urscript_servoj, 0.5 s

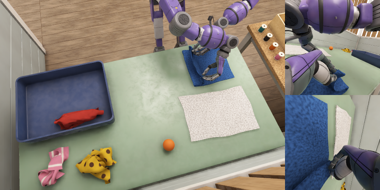R joints 103 -5 -100 63 35 -99 37, 575 -9 52, -1 -81 -59, 94 19 -28, 0, tips 14 42 122, 21 52 125, 4 57 125, -13 57 123. L joints 63 56 -80 124 -23 -16 125, 393 -8 53, -1 -81 -59, -94 21 -27, 4, tips 15 -38 123, 21 -57 126, 4 -58 125, -13 -57 123. Torso joints 405. Base. Camera 980 -497 1040, -36 10 -93, 25 97 1
servoj([1.8002, -0.0942, -1.7431, 1.1063, 0.6078, -1.7273, 0.6430]) # right
rq_move(255) # right
set_thumb([0.014, 0.042, 0.122]) # right
set_index([0.021, 0.052, 0.125]) # right
set_middle([0.004, 0.057, 0.125]) # right
set_ring([-0.013, 0.057, 0.123]) # right
servoj([1.1067, 0.9741, -1.3888, 2.1638, -0.4060, -0.2857, 2.1863]) # left
rq_move(243) # left
set_thumb([0.015, -0.038, 0.123]) # left
set_index([0.021, -0.057, 0.126]) # left
set_middle([0.004, -0.058, 0.125]) # left
set_ring([-0.013, -0.057, 0.123]) # left
set_torso([0.405])
set_base([0.000, 0.000, 0.0000])

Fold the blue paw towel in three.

servoj([1.7564, -0.1500, -1.6639, 1.0161, 0.5252, -1.7339, 0.5798]) # right
rq_move(151) # right
set_thumb([0.015, 0.022, 0.124]) # right
set_index([0.021, 0.078, 0.124]) # right
set_middle([0.004, 0.075, 0.125]) # right
set_ring([-0.012, 0.072, 0.122]) # right
servoj([1.0701, 1.0257, -1.3516, 2.1796, -0.4293, -0.2453, 2.2081]) # left
rq_move(164) # left
set_thumb([0.015, -0.021, 0.124]) # left
set_index([0.021, -0.071, 0.125]) # left
set_middle([0.004, -0.071, 0.125]) # left
set_ring([-0.013, -0.071, 0.121]) # left
set_torso([0.406])
set_base([0.000, 0.000, -0.0001])
